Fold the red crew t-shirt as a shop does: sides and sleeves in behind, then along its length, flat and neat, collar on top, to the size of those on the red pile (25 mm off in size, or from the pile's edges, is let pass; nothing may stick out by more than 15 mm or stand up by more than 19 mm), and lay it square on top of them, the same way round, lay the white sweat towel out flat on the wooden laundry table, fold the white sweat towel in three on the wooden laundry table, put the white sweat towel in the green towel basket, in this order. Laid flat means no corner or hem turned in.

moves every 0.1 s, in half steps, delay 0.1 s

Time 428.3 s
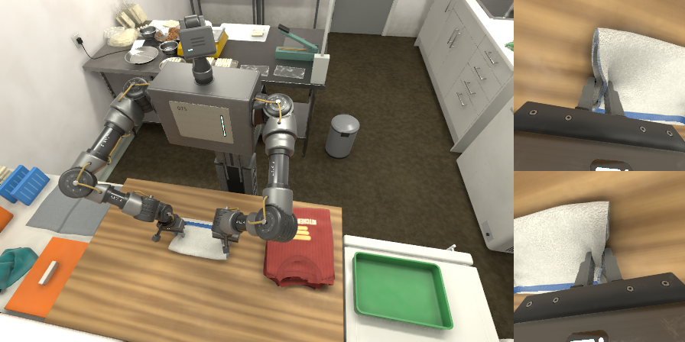C552 R402784377512599497403513518018e342679379 L455784367488599501402488518017e507680338

R500506500 L498506499
R498506499501500503493 L500506500501500498494
R500506500 L498506499
R500508500501500503494 L497506501499500497495
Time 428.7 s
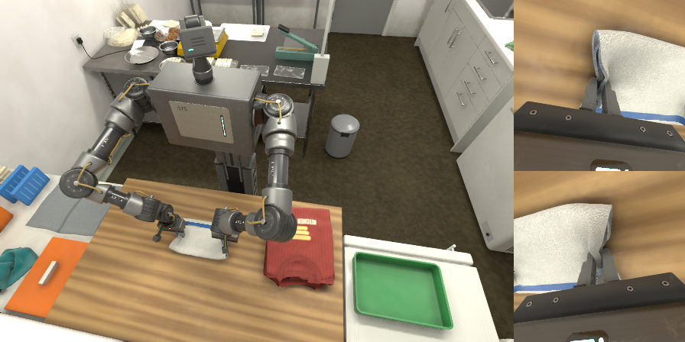C552 R403784377512599497403513519012e343679379 L454784367488599502402488518010e506680338

R500508500501500503494 L496506501499500497495
R500508500501500503494
R500506500 L498506499
R500506500
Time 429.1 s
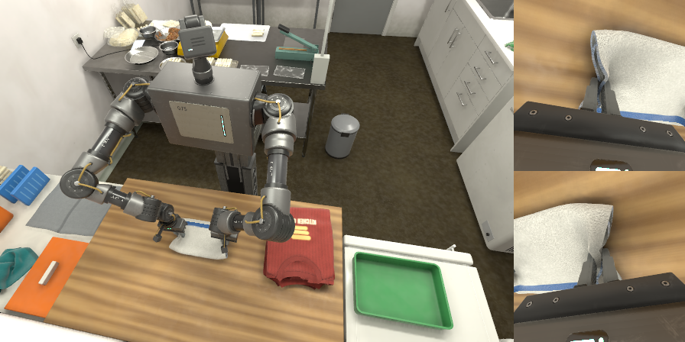C552 R403784377511599497402512519011e344679378 L454784368489599501402489518008e505680338

hold
hold
hold
R498498499501500498500 L501496498
R497488501 L501486498502500501500
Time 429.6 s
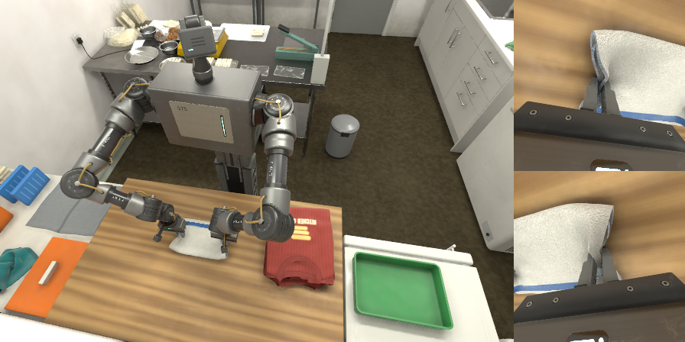C552 R403783377511599497402511519011e344679378 L454784368489599501402489518008e504680338

R497482501 L501480498501500503500
R497478501501498498500 L500476500
R498472499 L500472500501500503500
R500466500499500496500 L500466500501500503500
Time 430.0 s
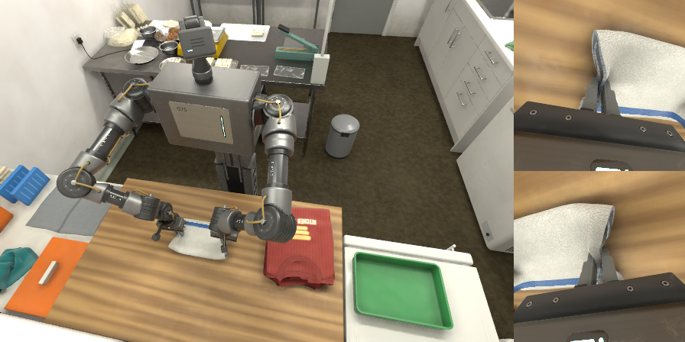C552 R403780377513599498403513518010e343677378 L454781367487599502403487518008e506677338

R499460497499500496500 L501458498501500504500
R498456499499500496500 L501454498502500505500
R499454497499498496500 L501452496502498505500
R501452498500498494500 L501452496502498505500
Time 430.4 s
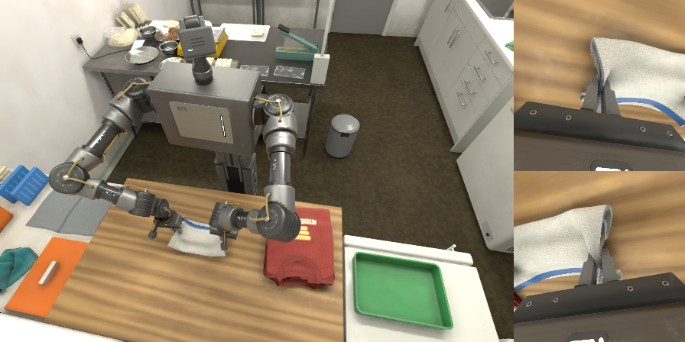C552 R403773377515599497403516518010e339672378 L454773367484599503403484518008e509672336

R499452497499500491500 L501450496502500507500
R499452497499500491500e476462508 L499450496502500507500e522460493
R498452495498500493500 L499452496502500507500e524460494
R500452494498500493500 L500452494502500507500e523460496
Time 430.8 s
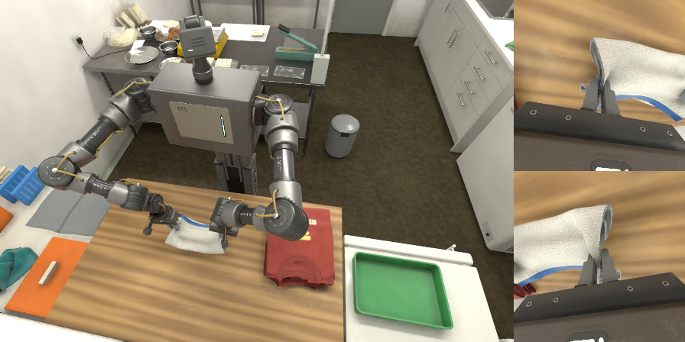C552 R403763376521598496404521518010e334665380 L454763366480598504404479518008e514665335

R501450492499500491500 L501452492501500509500
R501452492499500491500 L501452492501500509500
R500454494499500491500 L500454494502500507500
R500460494498500493500 L500460494502500507500
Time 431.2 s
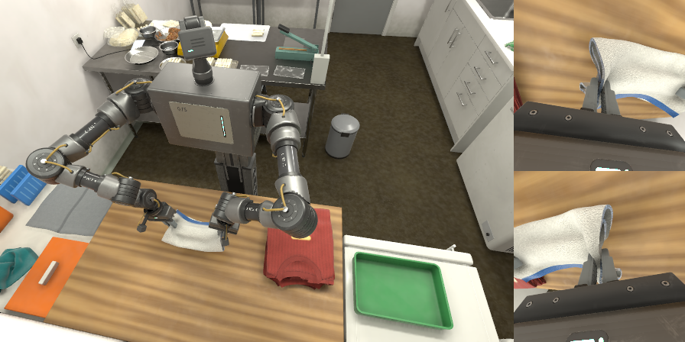C552 R403753374526597496405526517010e330658382 L454753365474597505405474517008e519658334

R500468494 L500468494
R498472493499500496500 L500474494501500504500
R499478496 L501480496501500503500
R499484497499500496500 L501486496501500503500
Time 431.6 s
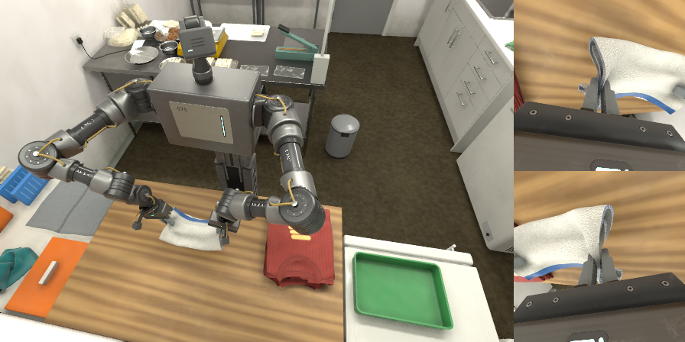C552 R403746373529596495406530517010e327653384 L454746364471595505406470517008e523653334

L501490498
R500498500 L500496500
hold
hold
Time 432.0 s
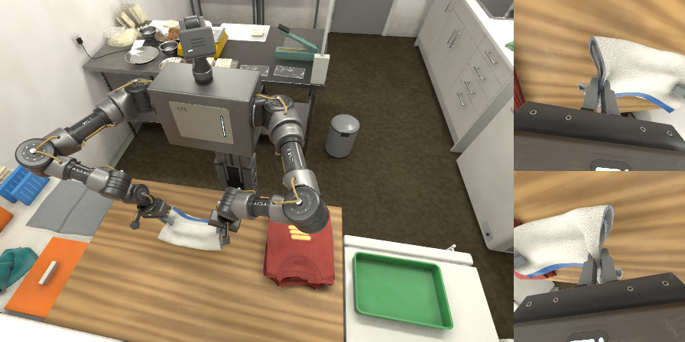C552 R403744373531595495407531517010e326652385 L454744363469595506407469517008e525652334

hold
L500500500
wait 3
B498500500
B490500500
B477500500
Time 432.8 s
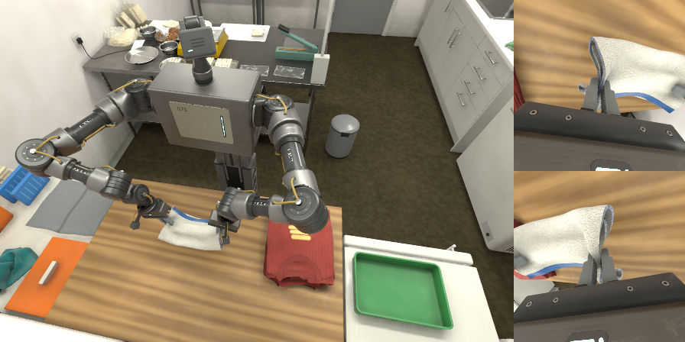C552 R403744373531595495407531517010e326652385 L454744363470595506406469517008e525652335

B463500500
B452500500
B443500500
B437500500
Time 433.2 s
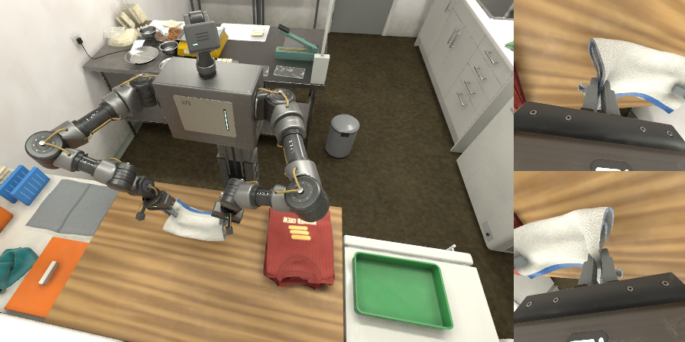C552 R406745385531595495407531517010e329652398 L457745375470595506406469517008e528652348

B434500500
B436500500
B440500500
B446500500
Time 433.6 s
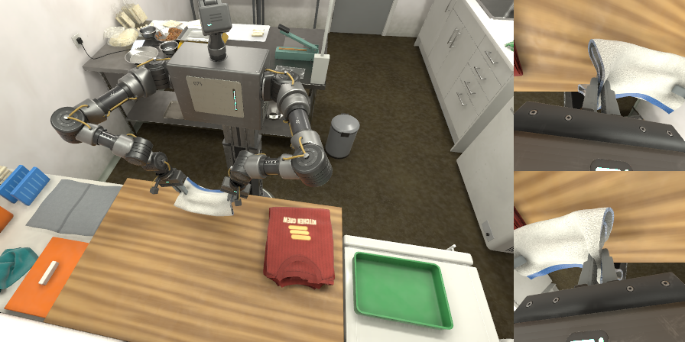C552 R412744412531595495407531517010e335652424 L463744403469595506407469517008e534652374

B456500500
B468500500
B482500500
B494500502
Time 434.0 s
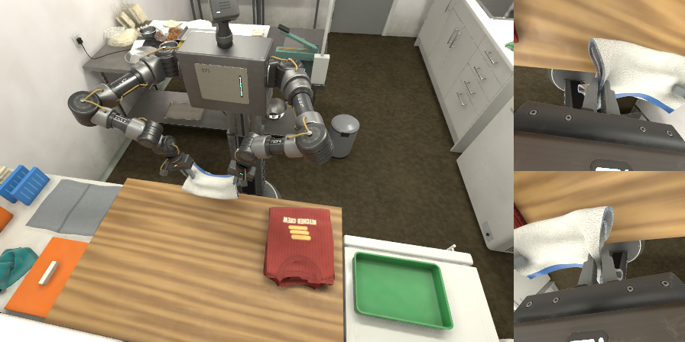C552 R417744432531595494407531517010e340652442 L468744422469595505407469517008e539652392

B500500506
B501500512
B500500519
B500500527
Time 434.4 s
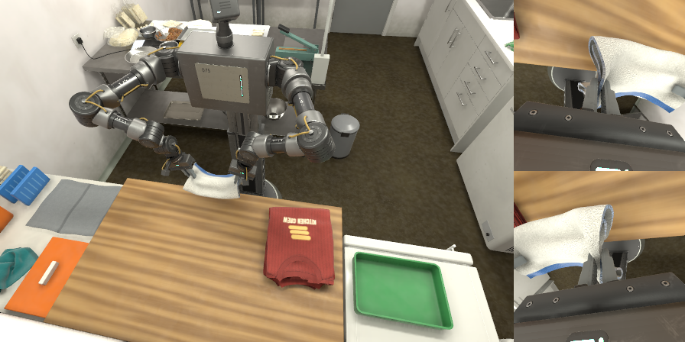C552 R418745431531595495406531516010e341652442 L469745422470595506406469516008e541652395

B500500534
R502498501 L504500501 B500500540
B500500545
B500500551
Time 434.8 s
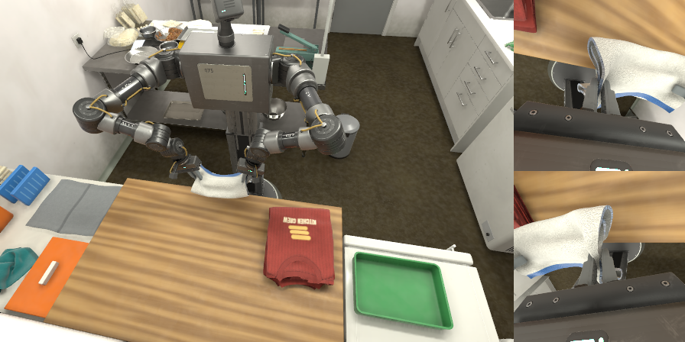C552 R427744427531595498405531507010e349652431 L478744423469595502405469507008e552652402

B500500557
R501498503 L503498503 B500500563
R503498503499498502500 B500500568
B500500572
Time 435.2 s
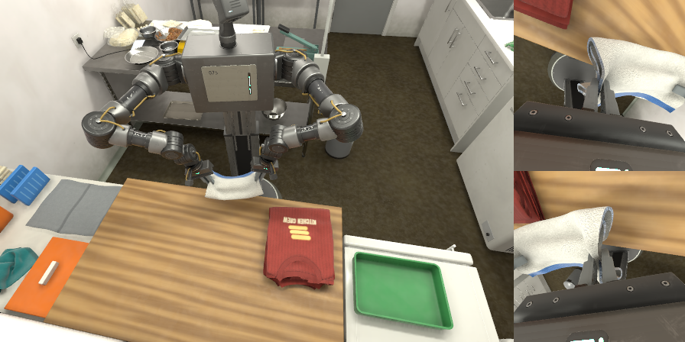C552 R442744422531595503405532492009e365652413 L494744426469595498405469492007e570652417

B500500575
B500500578
L500498500500498500500 B500500582
L501498503 B500500584
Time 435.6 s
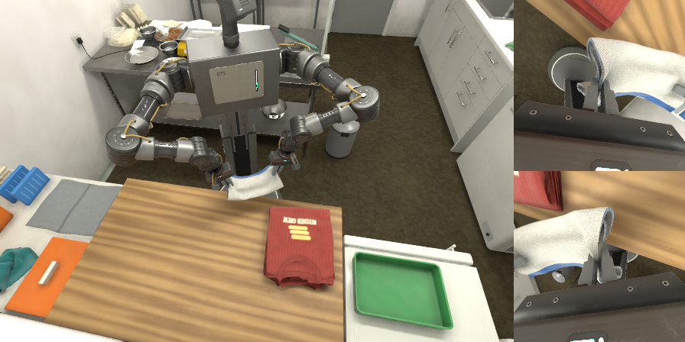C552 R464744418529595510409531471009e391652393 L514744434470595491409469472007e590652442

B500500586
B500500587
R500500500 B500500589
B500500589
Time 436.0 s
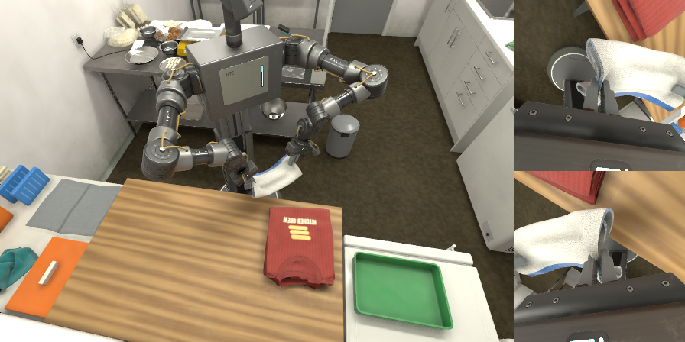C552 R489744421526595517419531450009e425652378 L533744448473595484419469450007e606652475

B500500589
B500500588
B500500587
B500500584
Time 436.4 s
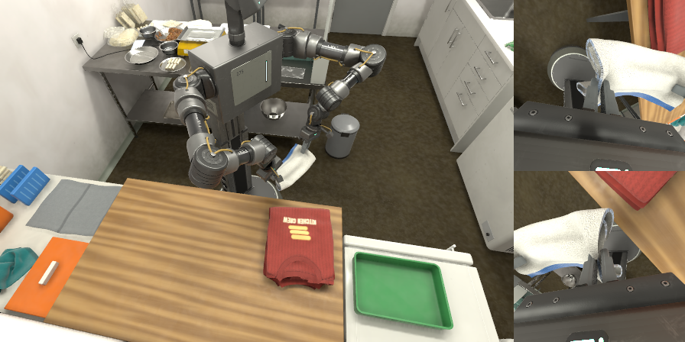C552 R514744430521595523435531431009e462652372 L549744468478595477435469431007e612652512

B500500582
B500500579
B500500575
B500500571
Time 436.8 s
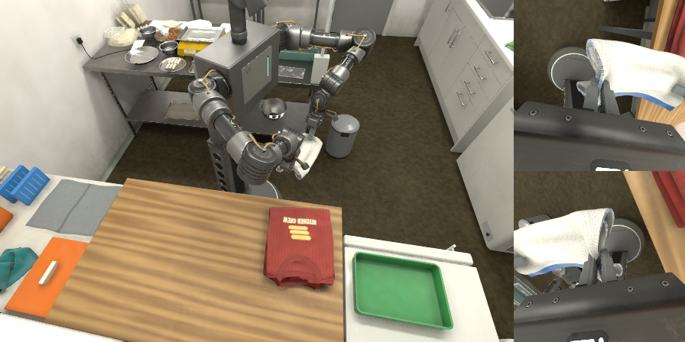C552 R534744444515595527453531417009e497652375 L559744489484595473453469417007e610652547

B500500566
B500500561
B500500556
L499500497 B500500550
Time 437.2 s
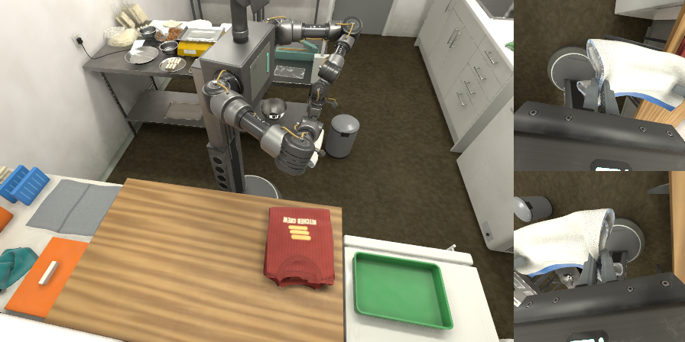C552 R547744458509595530470531410009e525652384 L564744507490595470470469410007e602652574

B500500544
B500500538
B500500532
R499500497 B500500525
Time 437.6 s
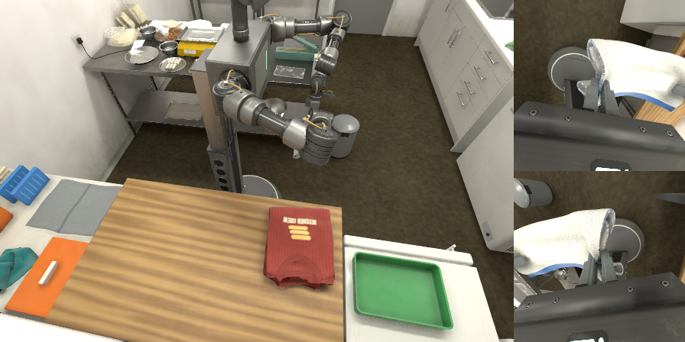C552 R555744469505595530482531407009e542652393 L565744520494595469482469407006e594652591

B500500518
R497500497 B500500511
L499498497
B503500501
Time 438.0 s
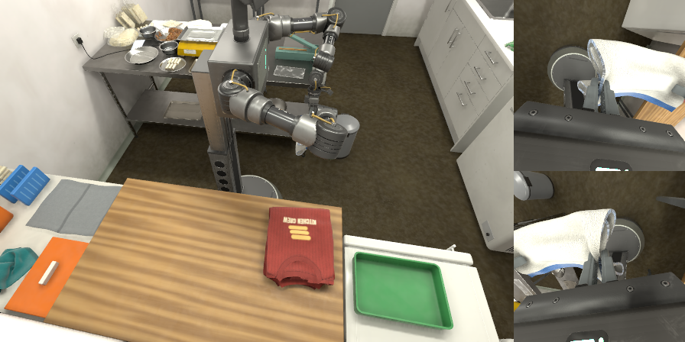C552 R557744474504595531487531406009e549652397 L564744526496595469488469406006e589652598

B509500500
B516500500
B522500499
B528500499
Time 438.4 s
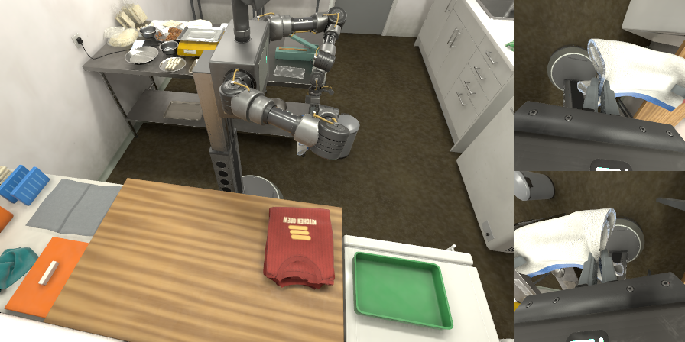C552 R560744474504595531488531406009e553652397 L567744525496595469488469406006e593652598

B534500500
B539500500
B544500500
B549500500
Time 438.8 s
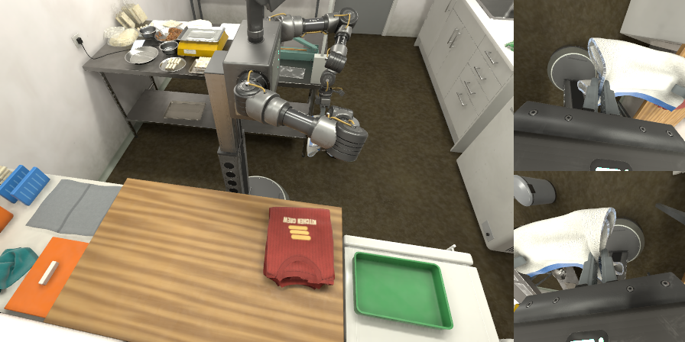C552 R574744471504595531488531406009e566652394 L580744522496595469488469406006e606652595

R503500499 B555500500
B559500500
L504502499 B562500500
B566500500
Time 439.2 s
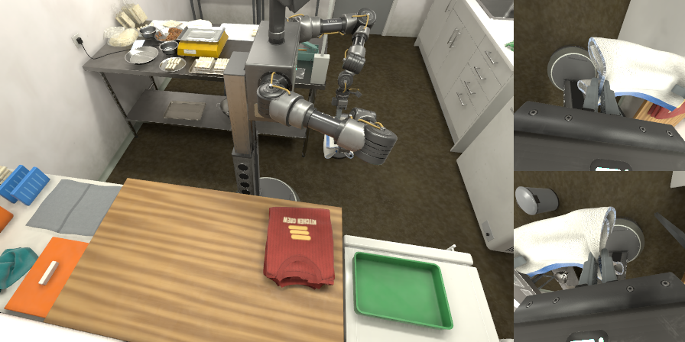C552 R595744467504595531488531406009e588652390 L602744518496595469488469406006e628652591

B569500500
B571500500
B573500500
B574500500
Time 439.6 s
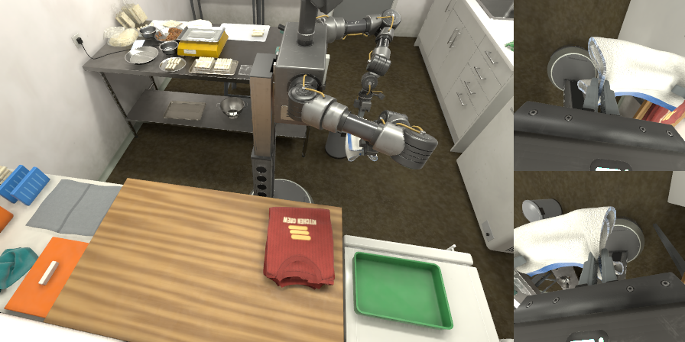C552 R623744462504595531488531406009e616652385 L630744513496595469488469406006e655652586

B575500500
B574500500
L497498501500500500500 B575500500
B573500500
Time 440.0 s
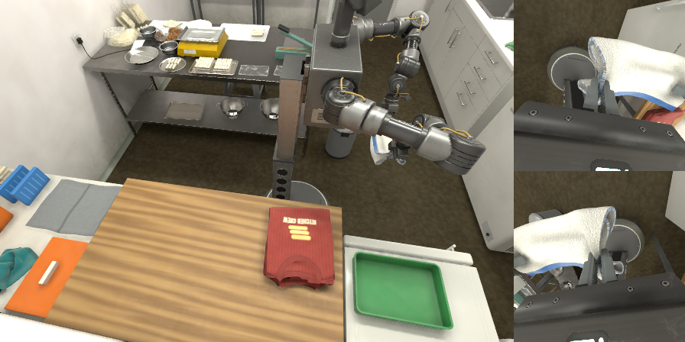C552 R654744456503595531487531406009e646652379 L661744507496595469488469406006e686652580

B573500500
B572500500
B568500500
B565500500
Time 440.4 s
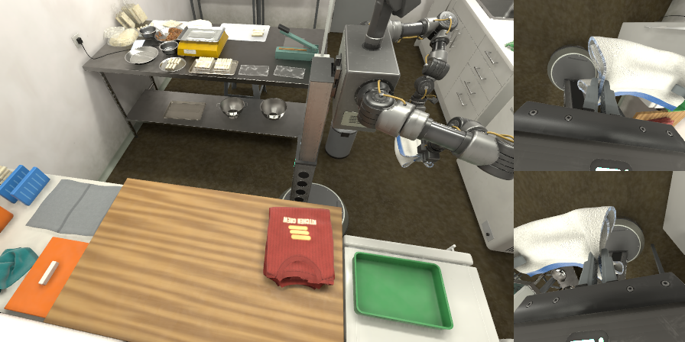C552 R684744451503595531487531406009e676652374 L691744502496595469488469406006e716652575

B561500500
B558500500
B554500500
B549500500
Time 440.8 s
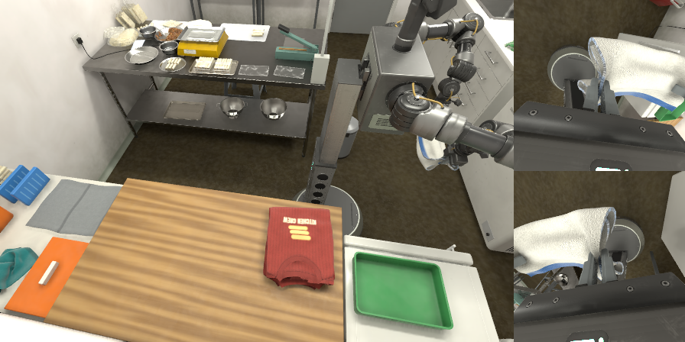C552 R710744446503595531487531406009e702652369 L717744497496595469488469406006e741652570

B544500500
B539500500
B533500500
B526500500
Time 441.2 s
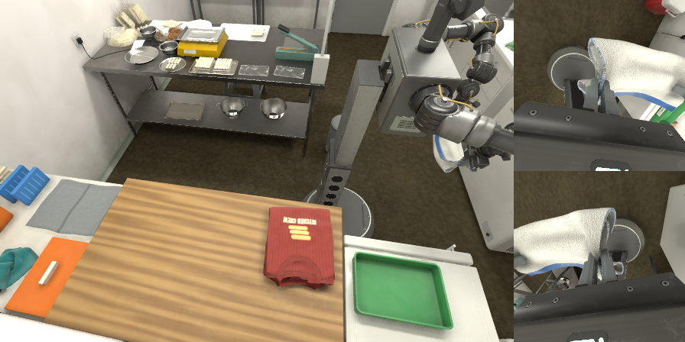C552 R729745442503595531487531406009e720652366 L736744494496595469488469406006e760652567

B521500500
B516500500
B509500500
hold
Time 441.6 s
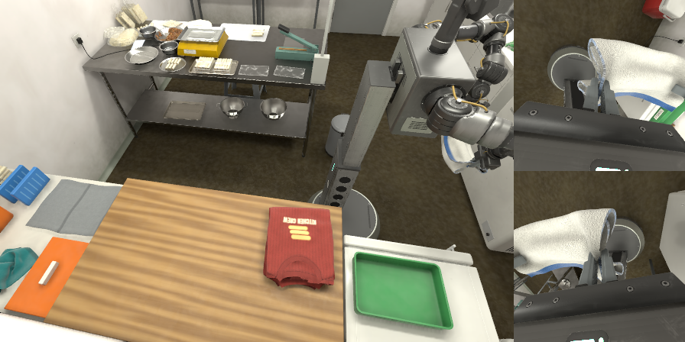C552 R738744441503595531487531406009e730652364 L745744492496595469488469406006e769652565

B500500496
B500500489
B501500480
B502500473
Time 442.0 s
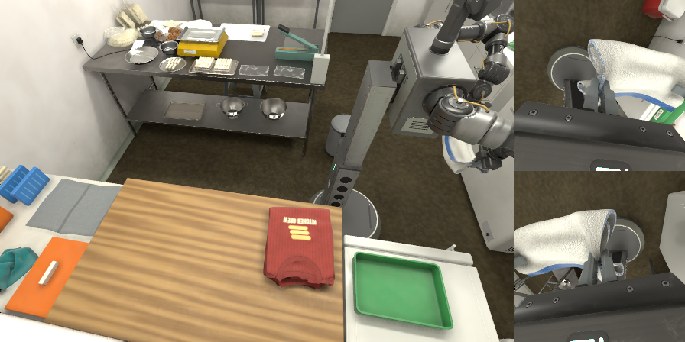C552 R737744440504595531486531406009e729652363 L745744491495595469486469406006e771652563

B503500466
R501500496 B504500460
B504500454
L498500499 B505500448
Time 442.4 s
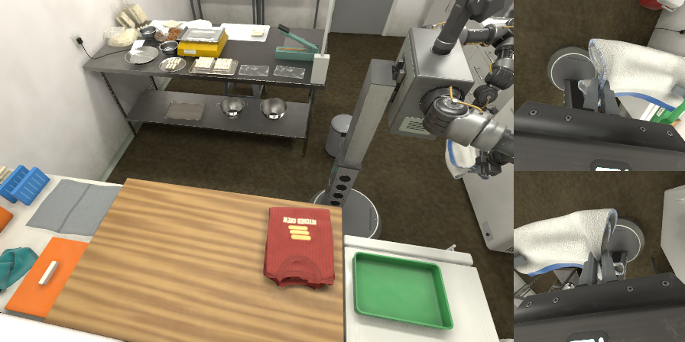C552 R734744431506595530478531407009e718652356 L747744482492595470478469408006e779652552

R496500499500502500500 B505500442
B505500438
B506500433
B507500428
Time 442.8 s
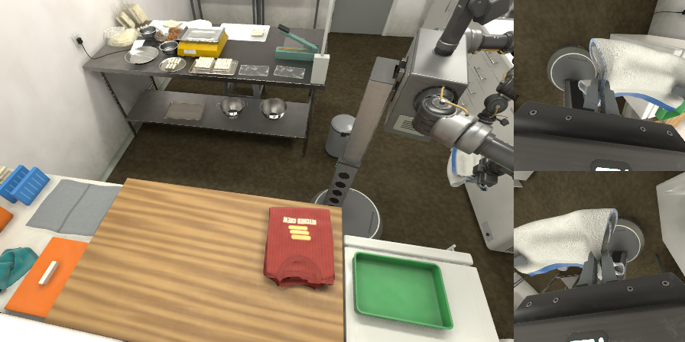C552 R726744417512595529463531412009e698652345 L746744465488595471464469412006e790652529

L498498499500502500500 B507500424
B506500421
R498498499 B507500417
B507500415
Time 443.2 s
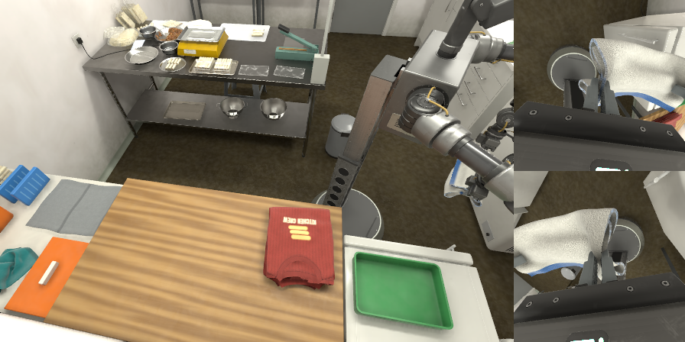C552 R712745401517595526445531422009e669652337 L742744443481595475445468422006e798652497

B508500412
R498500499 B508500412
B508500410
B508500410
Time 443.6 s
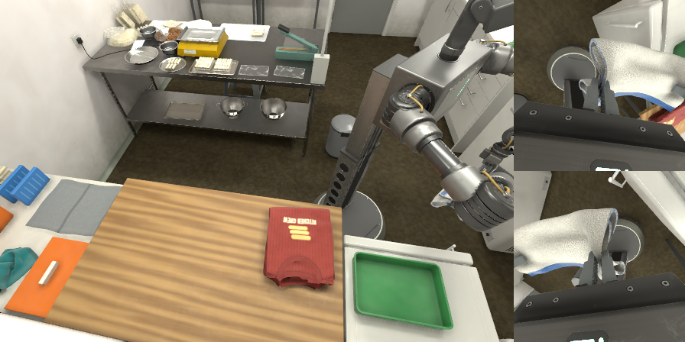C552 R692744387523595521428531438008e634652335 L731744421476595480428468438006e799652458

B508500410
B508500412
B507500413
B507500415
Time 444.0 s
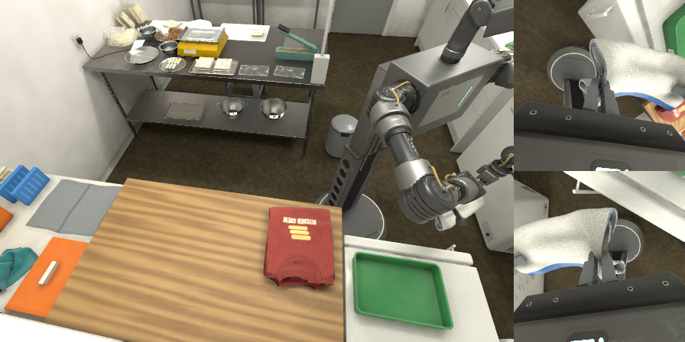C552 R668744378528595514415531458008e599652343 L715744401471595487415468458006e790652420

B507500419
B507500422
B507500426
B507500430
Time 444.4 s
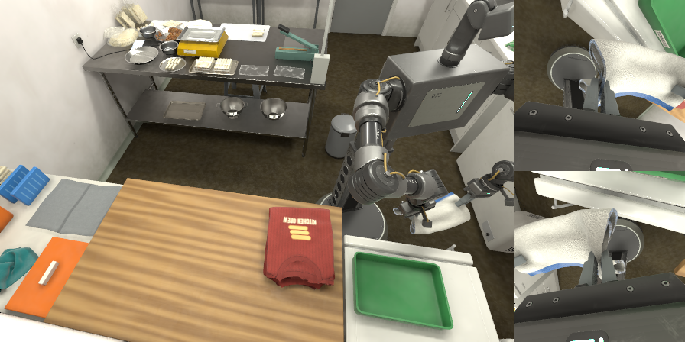C552 R645744376530595507407531479008e570652357 L696744387469595494407468480006e773652388

B506500435
B505500439
B505500446
R502498501 B505500452
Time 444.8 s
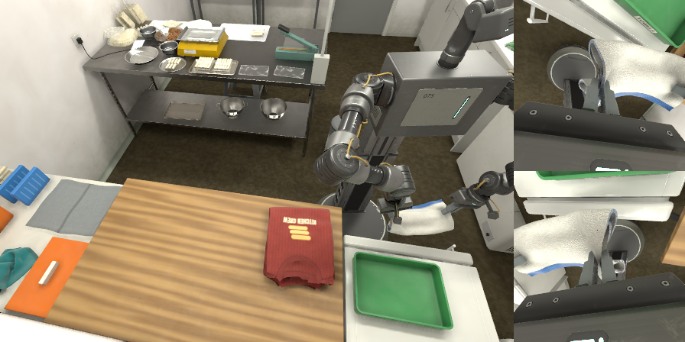C552 R626744378531595501405531497008e549652374 L678744379468595500405469498006e754652365

B504500459
L504500499 B503500466
B503500472
B502500479
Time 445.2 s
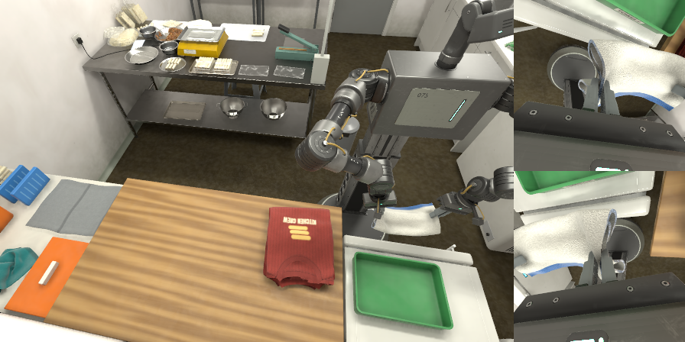C552 R615744381531595497405531509008e538652386 L666744375469595504406469509006e740652353

R502500501 B502500486
R502500501 B501500494
hold
hold
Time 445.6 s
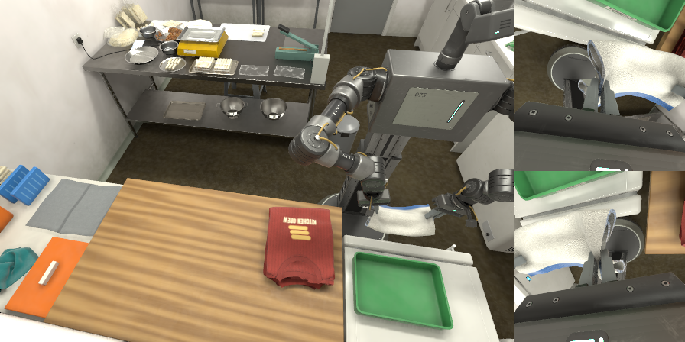C552 R610744382531595496406531514008e534652391 L662744374469595505406469514006e735652348

hold
hold
hold
R498500493 L498500493
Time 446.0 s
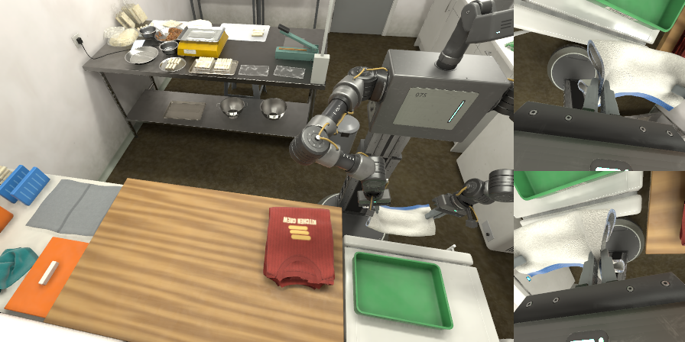C552 R611744382531595496406531514008e534652391 L662744374469595505406468514006e735652348

R498502487 L498502487
R497502478 L498502476
R496504471500502500500 L496504469
R493504459 L493504459500502500500
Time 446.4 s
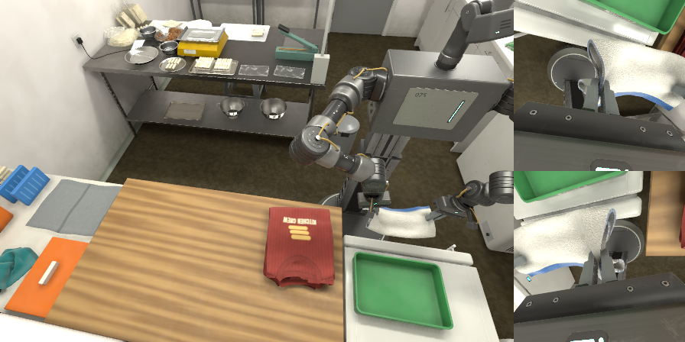C552 R611745380531595496406531514008e534652391 L662745372469595505406468514006e735652348

R492506452500504500500 L492506450
R491506443 L491506442498502499500
R490508439 L492508435498502499500
R490508435500502500500 L488508432
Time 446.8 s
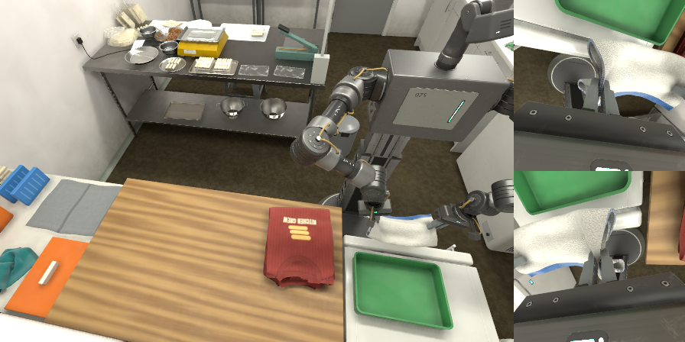C552 R609746371531595496406531515008e535653390 L660746362469595505406469514006e736652349

R490508435500504500500 L489508430500502500500e487496500
R490508433 L489508430500504500500e482496498
R490508435 L489508430e480498497
R490508435 L488508432498502499500
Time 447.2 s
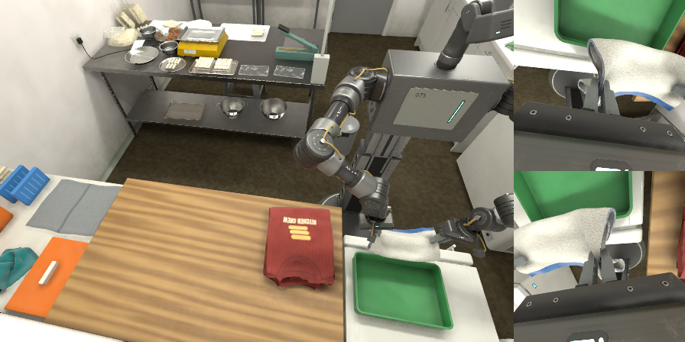C552 R607747357531595495406531516008e538654388 L658747349469595506406469516006e734652348

R488508434499504502500e528502480 L490508433498502499500
R490506433e533496480 L489506430
R490506435500504500500 L490508433
R491506442 L491506437498502499500e467502499
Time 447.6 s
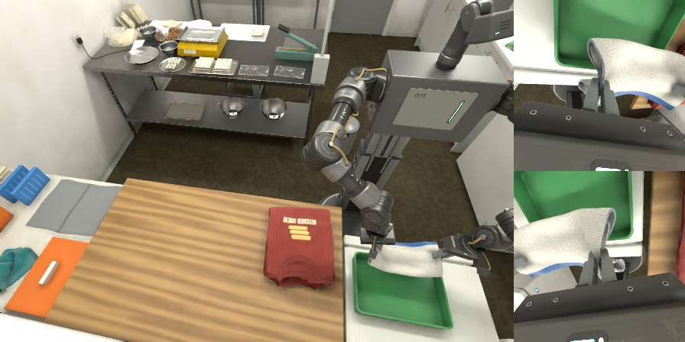C552 R605749344530595495406531517008e544654385 L656749335470595506406469517006e729653347

R492502446498504499500 L491502443e465496498
R492506457 L493506455
R493508466 L495508466500502500500
R495502473 L495502473
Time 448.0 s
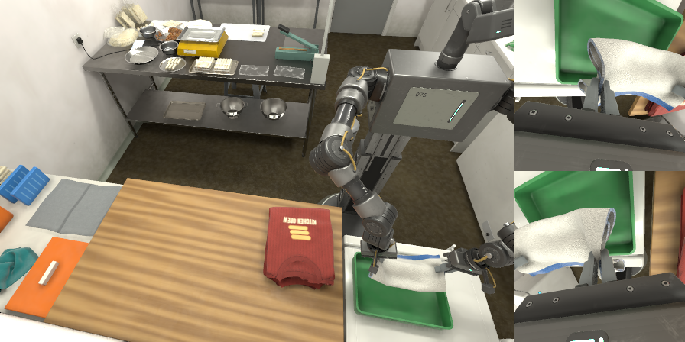C552 R604750333531595494407531518008e550654382 L654750323470595506406469518006e722654347

R498500482 L497500480
R499500491 L500500489
L499500497
hold
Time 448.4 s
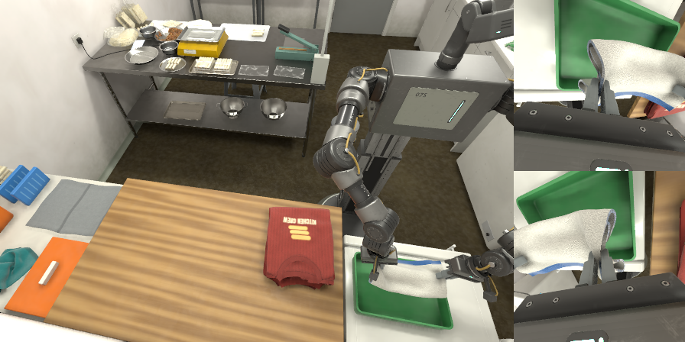C552 R603751329531595494407531518008e552655380 L654751319470595507407469518006e719655347

hold
hold
hold
hold
R500498500e498504499 Le502500501
